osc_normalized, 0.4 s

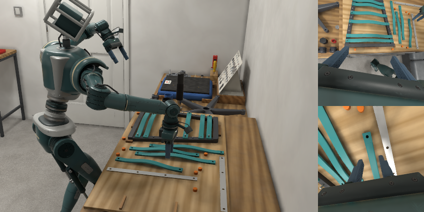R 206 -632 894, 0 0 -100, -79 -62 0, 40. L 323 -36 1160, 26 -54 -80, -86 -51 7, 110. Base. Camera -603 -1615 1641, 56 74 -38, 80 -60 3

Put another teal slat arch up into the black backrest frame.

[-0.206, 0.263, -0.071, 0.000, 0.000, 0.000, 0.27, 0.000, 0.000, 0.000, 0.000, 0.000, 0.000, -1.00, 0.000, 0.000, 0.000]
